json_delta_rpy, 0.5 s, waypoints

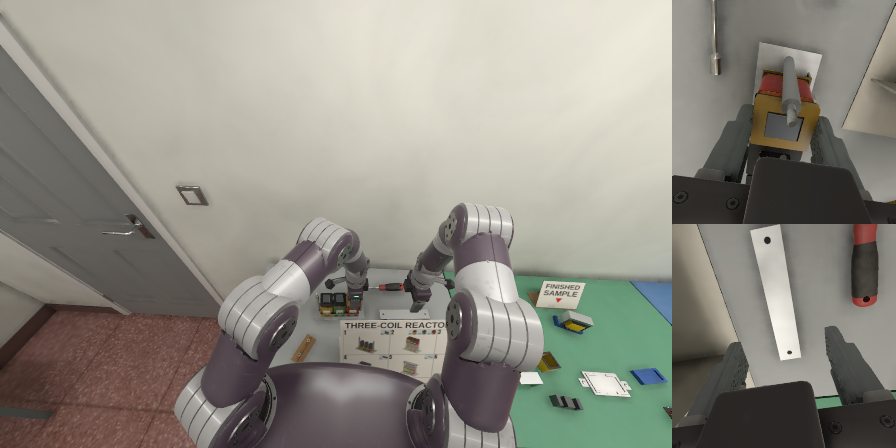R 416 -245 135, 0 0 -100, 100 8 0, 72. L 419 -34 112, 0 0 -100, -100 -8 0, 53. Base. Camera 24 4 905, 70 5 -71, 6 -100 0

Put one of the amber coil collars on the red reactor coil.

{"right": {"position": {"x": 0.3, "y": 0.0, "z": -0.1}}, "left": {"position": {"x": 0.4, "y": 0.2, "z": 0.1}, "rotation": {"roll": 0.0, "pitch": 0.1, "yaw": 0.0}, "grip": 0.72}}
